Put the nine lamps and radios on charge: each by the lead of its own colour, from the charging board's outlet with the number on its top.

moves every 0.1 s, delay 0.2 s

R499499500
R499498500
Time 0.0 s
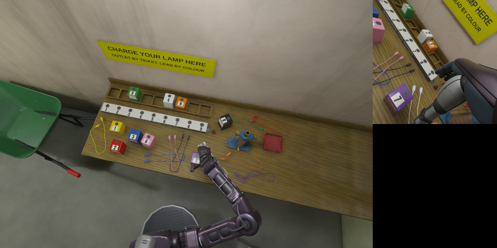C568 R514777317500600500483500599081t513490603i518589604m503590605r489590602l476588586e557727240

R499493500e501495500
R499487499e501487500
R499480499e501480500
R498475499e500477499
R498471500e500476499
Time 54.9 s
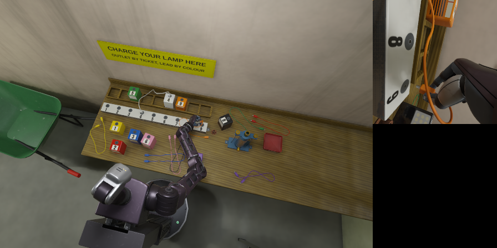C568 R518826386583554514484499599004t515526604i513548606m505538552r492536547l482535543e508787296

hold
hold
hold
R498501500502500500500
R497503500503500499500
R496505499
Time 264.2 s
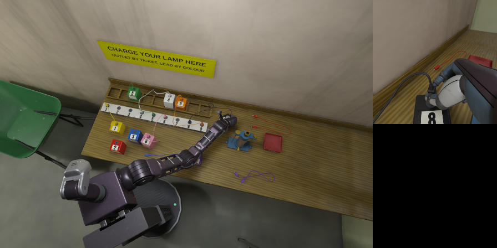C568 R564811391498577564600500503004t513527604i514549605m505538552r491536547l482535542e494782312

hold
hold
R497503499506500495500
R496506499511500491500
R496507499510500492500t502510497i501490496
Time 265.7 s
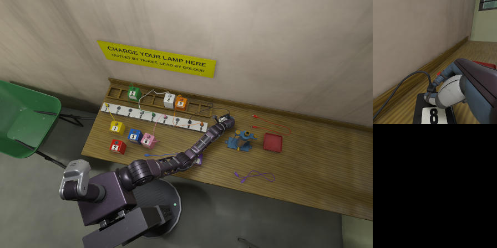C568 R563815391509568573599485502003t515528604i514549605m505538552r491536547l482535542e488788310

Rt500519492i502480491
hold
hold
hold
hold
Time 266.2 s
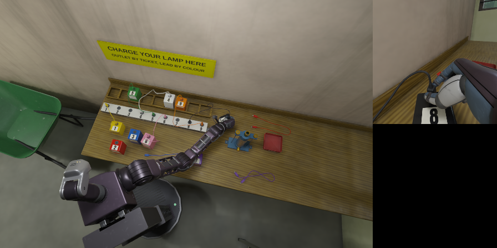C568 R563815391509568573599485502003t515528604i513549605m505538553r491536547l482535542e488788310

R498505499500500499500t500522491i504478489
R498507499500500498500t500523490i505476488
R498509499500500497500t500524490
R499509499500500498500t500524489
R499511499500500498500
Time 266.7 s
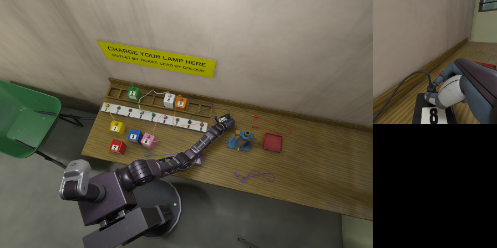C568 R563815391510567573598483502002t515528604i514549605m505538553r491536547l482535542e488788310

R498512499500500498500
hold
Rt497522490i505475487
hold
hold
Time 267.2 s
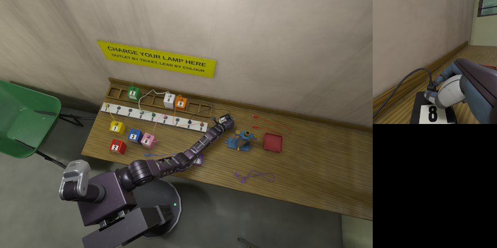C568 R563817391513565575598478502001t517530603i513550605m505538553r491536547l482535542e487789310

R498504500499500501500t498511496i502486495
R499500500500500500500t501500500i499500500
R499499500t500498500i500502500
Rt500496500i500504500
Rt499492500i500509499m500500502r500500501l500500501
Rt497490501m500501503r501497503l501498504
R498499500t497493501i500505500m500500504r500499504l500499503
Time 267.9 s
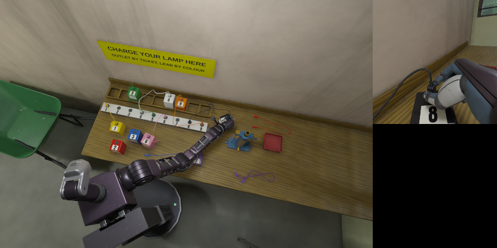C568 R563816391513565575598478502006t517527603i513553605m505538553r491536547l482535542e486789310

Rt497497501m500500505r500497504l501498505
R498493498m500500504r500500505
R498481495m500499504l500500503
R496466491500498500500t499500500m500500502l500500501
R493453488499495501500r500500502l500500502
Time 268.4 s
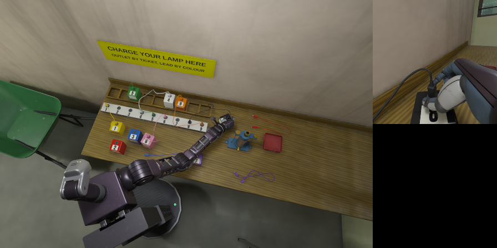C568 R563815390513565575598478502018t513519605i513560605m505538559r492534553l482533548e486790308

R488450489498489502500m500500501
R484454494497484502500
R482463498496481502500
R481469501495480502500m500499501
R481472502495479502500e528473483
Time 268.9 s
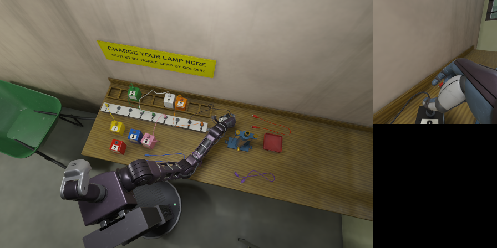C568 R558794386500568573597481518017t513519605i513560605m505537561r492534555l482533550e496786297

R481473502495479502500
R481473501495479501500
R481473502496480501500
R483475502496481501500
R485479502496484500500
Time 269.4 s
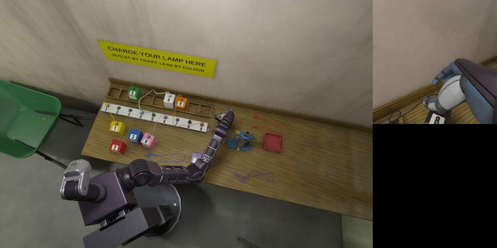C568 R548781386474574563585486551017t513519605i513560605m505536562r492534555l482533550e507774291

R489486501497489500500
hold
hold
hold
hold
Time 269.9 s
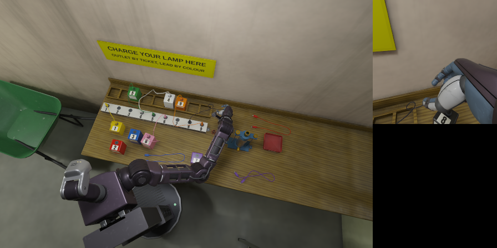C568 R543774386463576553573489567017t513519605i513560605m505536562r492534555l482533550e510768293

hold
hold
R499500501
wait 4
B498497500
B496491500
B492483500
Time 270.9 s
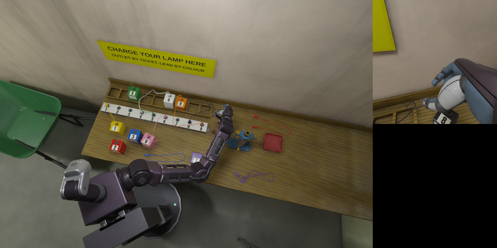C568 R543774386463576553573489567017t513519605i513560605m505536562r492534555l482533550e511768293

B489476500
B486469500
B484463499
B481458499
B479453500
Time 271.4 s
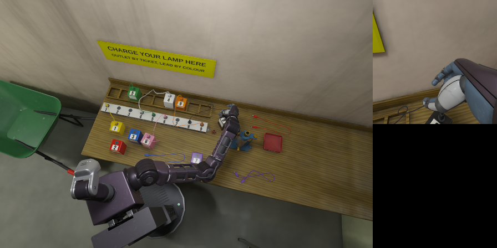C568 R556774387463576553573489567017t513519605i513560605m505536562r492534555l482533550e525768294

B477450500
B475446499
B474443499
B474442500
B473441500
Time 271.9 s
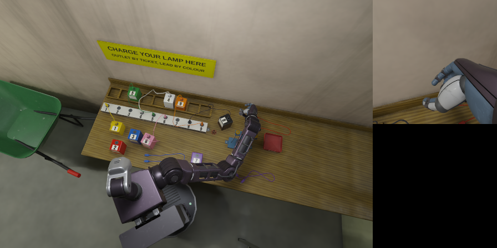C568 R584774389463576553574489567017t513519605i513560605m505536562r492534555l482533550e554768296

B474442499
B474443499
B475444500
B476447500
B478450500
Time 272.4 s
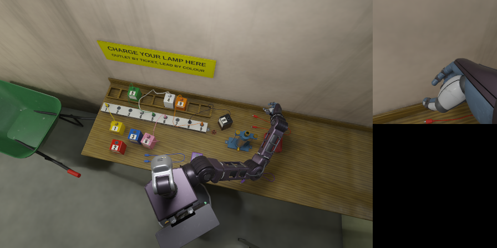C568 R618774391463576553574489567017t513519605i513560605m505536562r492534555l482533550e588768298

B480456499
B482461499
B484466500
B488473500
B491479500
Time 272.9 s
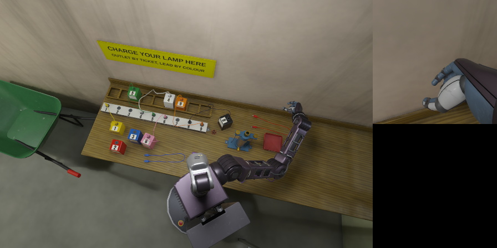C568 R644774393463576553574489567017t513519605i513560605m505536562r492534555l482533550e613768299

B494486500
B496493500
hold
hold
hold
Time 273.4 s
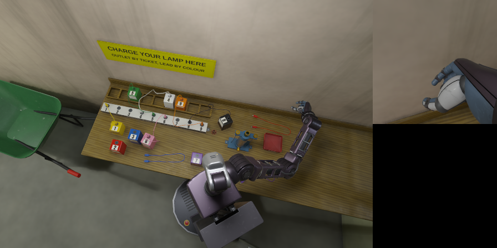C568 R653774393463576553574489567017t513519605i513560605m505536562r492534555l482533550e620768300

hold
hold
hold
hold
R492509499499497500500
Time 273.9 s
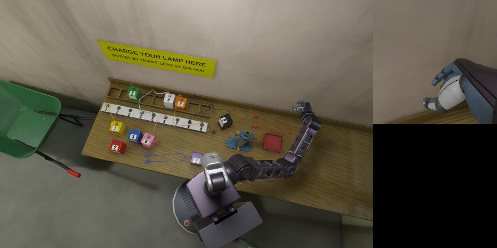C568 R653774393463576553574489567017t513519605i513560605m505536562r492534555l482533550e620768300

R485521498498493500500
R477534497497488499500
R473542497497485499500
R470546496496484499500
R469547496496483499500
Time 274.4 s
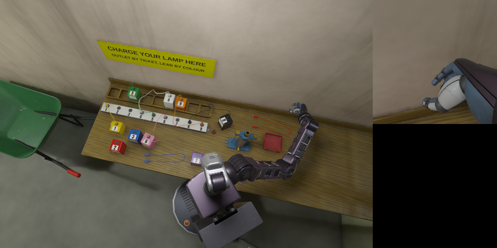C568 R647784392458578547566491575017t513519605i513560605m505536562r492534555l482533550e617773298

R469547496496483499500
R469547496496484499500
R469548496496484498500
R469546496497484498500
R468547496497483498500
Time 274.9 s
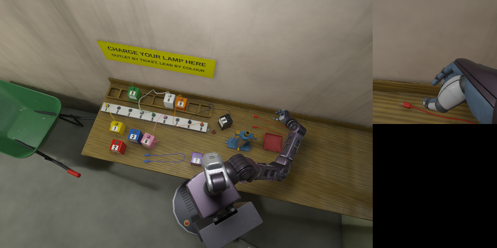C568 R632807389449581528543495590017t513519605i513560605m505536562r492534555l482533550e612780297

R469546496497484498500
R473542497497486498500
R478536497497488498500
R485528498498492498500
R491520499499495499500
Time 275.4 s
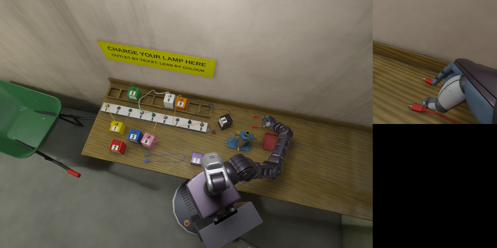C568 R618830386446584510517499598017t513519605i513560605m505536562r492534555l482533550e606785302

R495511499500498499500
hold
hold
R499499500
hold
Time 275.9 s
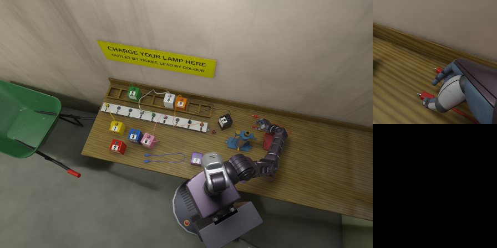C568 R615837385447585506511500599017t513519605i513560605m505536562r492534555l482533550e604787304

R499502501
R498507501500499500500
R498512501
R498514500
R499513500
R499509500
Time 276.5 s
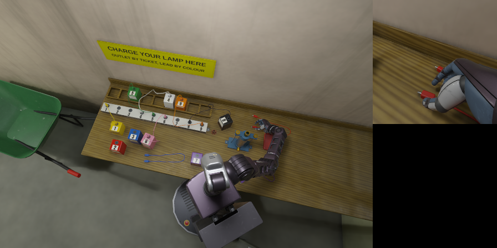C568 R615841386447585506510500599017t513519605i513560605m505536562r492534555l482533550e603787306

R499505500
hold
hold
Rt500505500i500495500
hold
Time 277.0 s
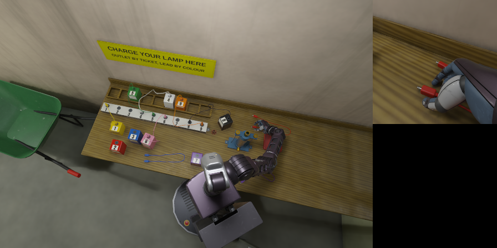C568 R615844386447585506510500599017t513519605i513560605m505536562r492534555l482533550e602787308

Ri500495500
Rt499505500i500495500
Rt499505500i500495500
Rt499505500i500495500
Rt499506500i500494500
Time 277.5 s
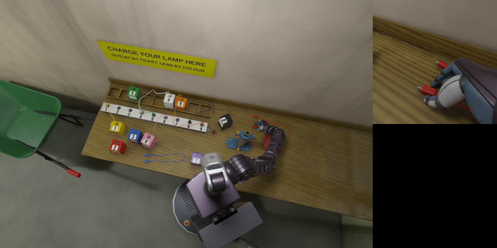C568 R615844386447585505510500599008t514524605i513553606m505536562r492534555l482533550e602787308

Rt499506500i501495500
Rt499505499i501496499
Rt500513495i502489495m500500498r500500499l500500498
Rt501520492i503482492m500500497r500500497l501500498
Rt501522491i504480491
Rt500519493i502482493m500500497l501501498
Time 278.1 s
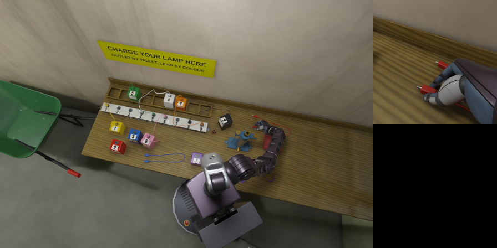C568 R615844386447585505510500599003t514527605i514549605m505536561r492534555l482533549e602787308

Rt500512496i502488496m500500497r500500498
Rt500510497i502490497r500500498l500500498
Rm500500497r500500498l500500498
Rr500500498
Rm500500497r500500498l500500498
